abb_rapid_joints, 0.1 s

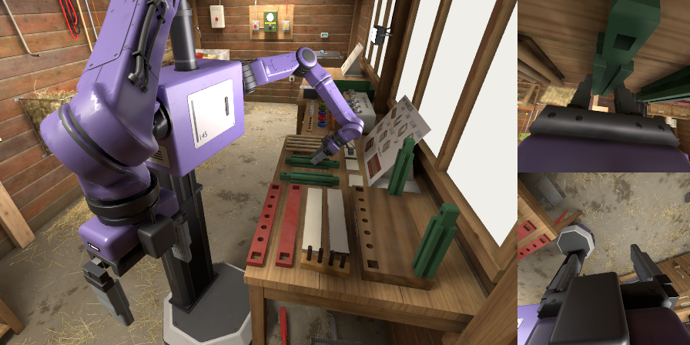R joints 158 -13 -49 115 48 -73 -38, 366 -459 328, 0 0 -100, 0 -100 0, 94. L joints 113 66 21 87 93 100 -14, 303 460 41, -64 -19 -74, 29 -96 0, 39. Torso joints 834. Base. Camera 604 -593 638, -41 74 -53, 88 48 -2
T_ROB_R: MoveAbsJ [158.4,-13.0,-48.5,115.3,48.4,-73.1,-38.4], vmax, fine, tool0;
T_ROB_R: g_MoveTo 94.0;
T_ROB_L: MoveAbsJ [112.6,65.6,20.9,86.9,92.6,99.6,-13.5], vmax, fine, tool0;
T_ROB_L: g_MoveTo 39.3;
Set_torso [834.3];
Set_base [0.0,0.0,0.0];

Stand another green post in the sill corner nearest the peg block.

T_ROB_R: MoveAbsJ [158.3,-13.0,-48.5,115.3,48.4,-73.2,-38.4], vmax, fine, tool0;
T_ROB_L: MoveAbsJ [113.0,65.7,20.7,87.0,92.5,100.0,-13.7], vmax, fine, tool0;
T_ROB_L: g_MoveTo 32.3;
